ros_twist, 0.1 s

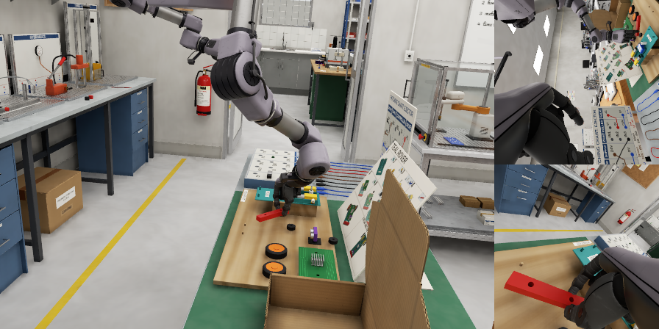R 148 -278 70, 0 5 -100, 27 96 5, 3, tips 15 34 124, 22 60 125, 5 44 63, -12 43 56, -28 40 51. L 397 311 430, 75 -44 -50, 33 90 -30, 23, tips 15 -20 124, 23 -73 126, 5 -43 74, -11 -40 66, -27 -37 59. Base. Camera -700 -1116 597, 61 73 -31, 78 -63 6

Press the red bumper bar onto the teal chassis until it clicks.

right_twist: {linear: {x: -0.021, y: 0.060, z: -0.096}, angular: {x: 0.01, y: 0.01, z: 0.09}}
right_gripper: {position: 0.000}
right_thumb: {thumb_x: 0.000, thumb_y: 0.000, thumb_z: 0.000}
right_index: {index_x: 0.000, index_y: 0.000, index_z: 0.000}
right_middle: {middle_x: 0.000, middle_y: 0.000, middle_z: 0.000}
right_ring: {ring_x: 0.000, ring_y: 0.000, ring_z: 0.000}
right_little: {little_x: 0.000, little_y: 0.000, little_z: 0.000}
left_twist: {linear: {x: 0.000, y: 0.000, z: 0.000}, angular: {x: 0.00, y: 0.00, z: 0.00}}
left_gripper: {position: 0.022}
left_thumb: {thumb_x: 0.000, thumb_y: 0.000, thumb_z: 0.000}
left_index: {index_x: 0.000, index_y: 0.000, index_z: 0.000}
left_middle: {middle_x: 0.000, middle_y: 0.000, middle_z: 0.000}
left_ring: {ring_x: 0.000, ring_y: 0.000, ring_z: 0.000}
left_little: {little_x: 0.000, little_y: 0.000, little_z: 0.000}
cmd_vel: {linear: {x: 0.000, y: 0.000}, angular: {z: 0.00}}
